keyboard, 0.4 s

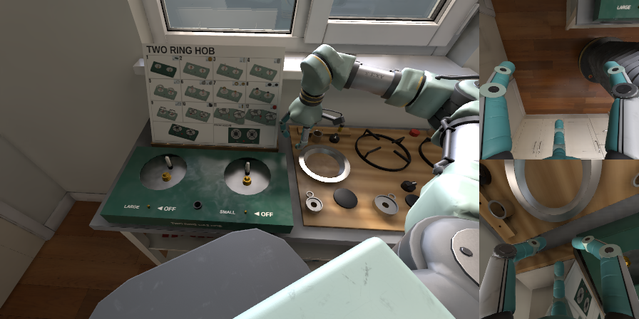R 183 453 491, -1 100 10, -85 4 -52, 48, tips 0 -32 146, 27 16 146, -27 16 147. L -503 272 119, 0 100 0, 90 0 43, 142, tips 0 82 147, 71 -41 147, -71 -41 147. Base. Head -25 49. Camera 558, 0 75 66, 100 0 0

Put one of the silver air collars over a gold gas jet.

R> d79 f18 w47 k3 e4
